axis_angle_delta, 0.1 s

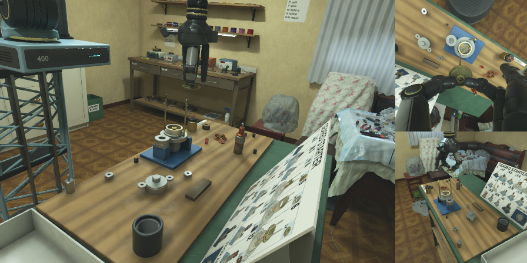R 601 119 281, 1 1 -100, -33 94 1, 13, tips 0 -20 158, 30 95 176, 0 16 160, -30 99 175. Base. Camera 913 -564 426, -35 86 -38, 91 41 10

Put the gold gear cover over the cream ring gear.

position: -2.6 -0.1 0.1; rotation: 0.19 0.26 -0.95 1.6; gripper: 0.0; thumb: 0.0 0.3 -0.2; index: 0.0 0.0 0.0; middle: 0.0 -0.6 -0.3; ring: 0.0 0.0 0.0
base: 0.0 0.0 0.0
